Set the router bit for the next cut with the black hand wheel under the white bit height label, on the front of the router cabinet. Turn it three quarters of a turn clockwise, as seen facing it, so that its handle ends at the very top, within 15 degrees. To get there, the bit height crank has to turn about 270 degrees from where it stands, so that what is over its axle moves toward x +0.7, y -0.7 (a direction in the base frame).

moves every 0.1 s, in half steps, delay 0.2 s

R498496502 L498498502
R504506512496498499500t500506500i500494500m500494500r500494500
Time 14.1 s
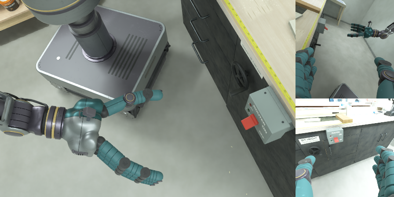C564 R469693303592539493494496400201t500381732i537616735m500616735r463616735e361551320 L477665437498541409410459483202t500620732i537383734m500383734r463383734e495524549

R512520524491492497500t500511500i500489500m500489500r500489500
R525538541487488494500t500511500i500489500m500489500r500489500
R530552550480482491500t500509499i500489499m500489499r500489499
R533556556476480490500t500507500i500489500m500489500r500489500
R533554554476480490500t500506500i500489500m500489500r500489500
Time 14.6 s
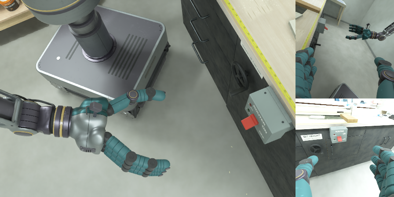C564 R473700310594535499504486401182t500393732i537603735m500603735r463603735e364562317 L477665437498541409410459483202t500620732i537383734m500383734r463383734e495524549

R533550554476482488500t500506500i500490500m500490500r500490500
R532548550476482488500t500507500i500496500m500496500r500496500
R532548548476482488500t500508499i500496500m500496500r500496500
R532546548476482488500t500504500i500499500m500499500r500499500
R532546548475484486500t500503500i500495500m500495500r500495500
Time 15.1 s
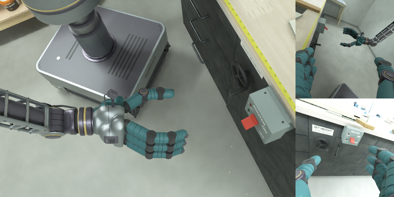C564 R482713323596525509518465408161t500402733i537591735m500591735r463591735e370581315 L477665437498542409410459483202t500620732i537383734m500383734r463383734e495524549

R534544547475484486500t500500499i500499500m500499500r500499500
R536544549475486486500t500502500
R540544548475486486500t500511501i500495501m500495501r500495501
R542546550475488484500t500503500i500501500m500501500r500501500
R544548550475488484500t500505500i500498500m500498500r500498500
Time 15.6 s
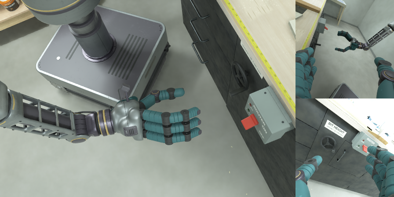C564 R492728337597513522525439425152t500407732i537588735m500588735r463588735e379609318 L477665437498542409410459483202t500620732i537383734m500383734r463383734e495524549

R549550553475490486500t500498499i500503499m500503499r500503499
R555546556477490485500
R564546559480492487500i500502500m500502500r500502500
R570544558482496489500
R574538557487498492500t500499500e552566551
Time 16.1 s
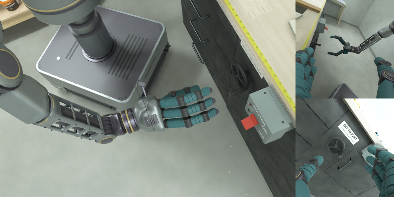C564 R505740350595503532522422442151t500409732i537589734m500589734r463589734e387628325 L477665437498542409410459483202t500620732i537383734m500383734r463383734e495524549

R575532553493500497500e552552549
R574522545496502501500e547536541
R564514537e539522530
R550506525e532510521
R539500516
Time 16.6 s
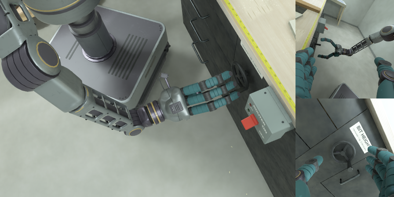C564 R524749364593499536518416450152t500409732i537589735m500589735r463589735e401646339 L477665437498541409410459483202t500620732i537383734m500383734r463383734e495524549

R524496508
hold
R500496498 L498496500
R498496498500502500500
hold
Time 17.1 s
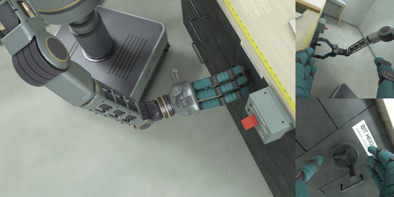C564 R532750367594500534519416450152t500408732i537589735m500589735r463589735e406647343 L477665437498541409410459483202t500620732i537383734m500383734r463383734e495524549

Rt500501500
R505498503t500506500i500494500m500494500r500494500
R511498506t500512500i500489500m500489500r500489500
R517498507i500488500m500488500r500488500
R517498505t500508500i500488500m500488500r500488500
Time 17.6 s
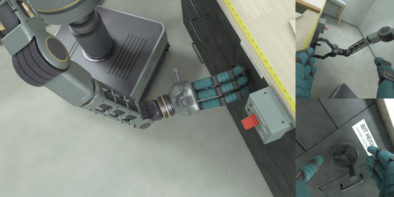C564 R533750368594500534518416449142t500413732i537584735m500584735r463584735e406648344 L477665437498541409410459483202t500620732i537383734m500383734r463383734e495524549

R515498506t500505500i500488500m500488500r500488500
R513498508t500504500i500488500m500488500r500488500
R511498506t500506500i500489500m500489500r500489500
R509498505t500509500i500495500m500501500r500495500
R507500505t500510500i500496500m500501500r500496500
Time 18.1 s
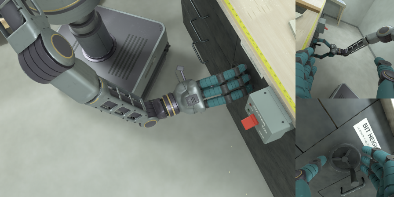C564 R537750369594500534518416449118t500422732i537566735m500569735r463566735e408649346 L477665437498541409410459483202t500620732i537383734m500383734r463383734e495524549

R505500505t500510500
R503496504t500503500i500497500m500494500r500497500
Rt500510499i500492499m500487499r500493499
R502494500513500504500t500519498i500488499m500482499r500489499
R502496502530500511500t500522498i500488499r500490499
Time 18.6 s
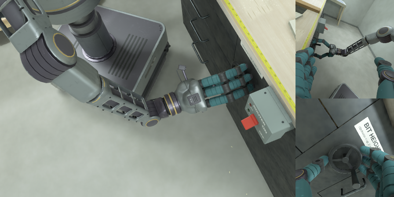C564 R538751369594500534518416449113t500429732i537563735m500571734r463562735e409650347 L477665437498541409410459483202t500620732i537383734m500383734r463383734e495524549

R500496502554500520500t500525497i500486499m500480499r500488499
R500496502577500526500r500489499
R500496502590500531500t500523498i500487499m500481499r500490499
R500496502592500532500t500522498i500488499m500482499r500492499
R500496500592500532500t500521498i500489499m500483499
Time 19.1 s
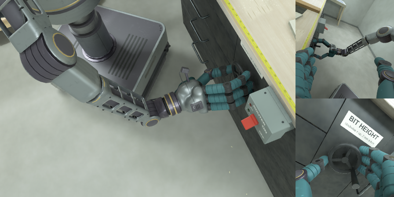C564 R538751369594500534530451418111t500430732i537560734m500569734r463557734e409650347 L477665437498541409410459483202t500620732i537383734m500383734r463383734e495524549

R502496500592500532500e511502508
R502496500590500533500t500520498i500490499r500493499
R502496500590500533500
R502496500590500533500m500484499
R502496498590500531500
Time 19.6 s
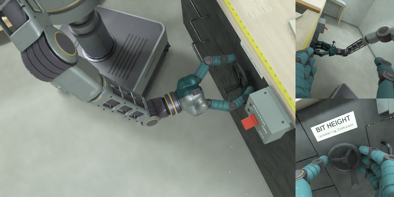C564 R538751370594500534531540414111t500429732i537559734m500568734r463557734e410649347 L477665437498541409410459483202t500620732i537383734m500383734r463383734e495524549

R502496498590502531500
R502496498592502532500
R502496498592500532500
R502496498590500533500e509504509
R501498496590502533500
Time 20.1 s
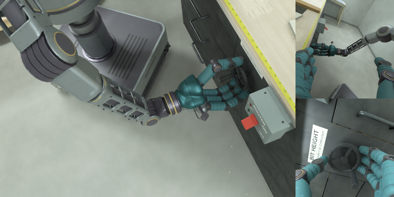C564 R538751370594500534508597478111t500429731i537559734m500568734r463557734e410649347 L477664437498541409410459483202t500620732i537383734m500383734r463383734e495524549

R502498498590502533500
R501498496590502533500
R501500496590500533500
R501500496590500533500
R502500498590502533500
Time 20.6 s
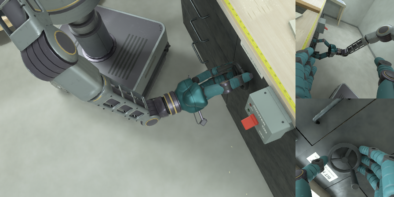C564 R538750370594500534479578558111t500429731i537559734m500568734r463557734e411648347 L477665437498541409410459483202t500620732i537383734m500383734r463383734e495524549

R502502498590502533500e507504507
R502502498590500533500
R502502498590500533500
R502502498590500533500
R500502500575500529500
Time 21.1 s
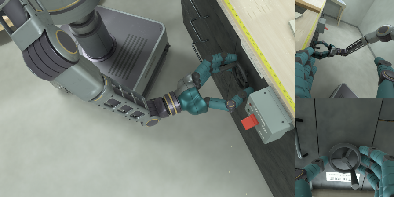C564 R538750370594500534466499594111t500429731i537559734m500568734r463557734e411648347 L477665437498541409410459483202t500620732i537383734m500383734r463383734e495524549

R500502500556500522500
R500502500532500511500
hold
hold
Rt500516499i500492499m500486499r500494499
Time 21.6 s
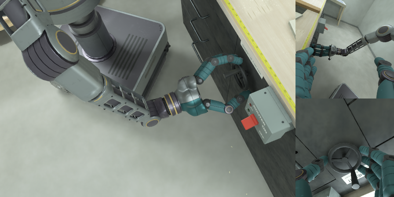C564 R538750369594499534471445579111t500429731i537559734m500569734r463557734e411649347 L477665437498541409410459483202t500620732i537383734m500383734r463383734e495524549

Rt500507500i500497500m500494500r500498500
Rt500499500i500501500m500501500r500501500
Rm500501500r500501500
Rt500498500i500501500m500501500r500501500
Rt500497500i500501500m500501500r500502500
Rt500495500i500505500m500504500r500505500
Rt500490500i500515500m500510500r500517500
Rt500487500i500519500m500514500r500525500
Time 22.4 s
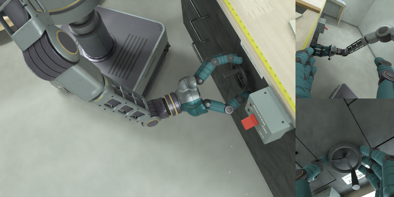C564 R539750369594500534471446579117t500427731i537562735m500572734r463561734e411649348 L477665437498541409410459483202t500620732i537383734m500383734r463383734e495524549

Rt500491500m500509500r500517500
Rt500496500m500503500r500507500
Rm500498500
hold
Rm500498500
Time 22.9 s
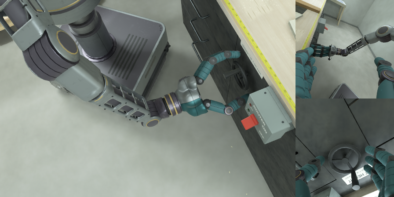C564 R539751369594500534471446579139t500416731i537581735m500583734r463582735e411649347 L477665437498541409410459483202t500620732i537383734m500383734r463383734e495524549

hold
R485496496
R466496491
R442496481
R427496475500500500500e470486474
R418486470497500509500
R417476473495498517500
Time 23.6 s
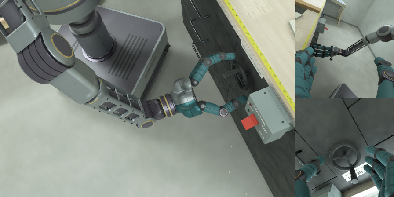C564 R530751366594501533472446579138t500416732i537581735m500582734r463582735e406646342 L477665437498541409410459483202t500620732i537383734m500383734r463383734e495524549

R422466470492498524500
R427464473490496528500
R435468476492494524500
R447478482496494515500
R466490489499494506500 L500498502
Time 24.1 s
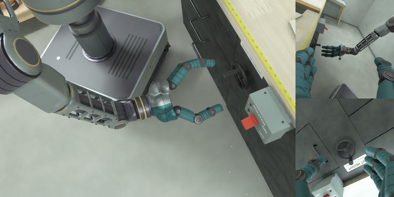C564 R511746359593519530483447583138t500416732i537582735m500582734r463582735e399623328 L477665437498541409410459483202t500620732i537383734m500383734r463383734e495524549

hold
R500496500
R500496502
hold
hold
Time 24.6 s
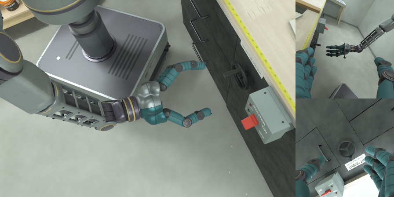C564 R503744357591526532485448584138t500416732i537582735m500582734r463582735e397613324 L478665437498541409410459483202t500620732i537383734m500383734r463383734e495524549

hold
R498494502
R498492502
hold
hold
hold
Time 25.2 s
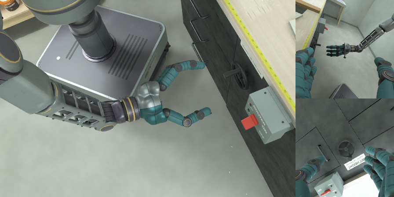C564 R503744357591526533485448584138t500416732i537582735m500582734r463582735e397613324 L477665437498541409410459483202t500620732i537383734m500383734r463383734e495524549

hold
hold
hold
hold
hold
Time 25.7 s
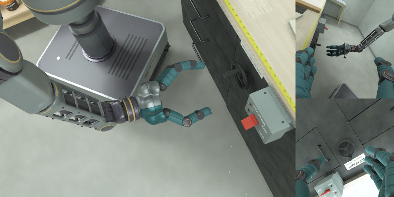C564 R503744357591526533485448584138t500416732i537582735m500582734r463582735e397613324 L478665437498541409410459483202t500620732i537383734m500383734r463383734e495524549

hold
hold
hold
hold
hold
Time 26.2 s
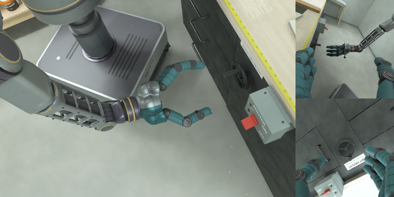C564 R503744357591526533485448584138t500416732i537582735m500582734r463582735e397613324 L478665437498541409410459483202t500620732i537383734m500383734r463383734e495524549

done
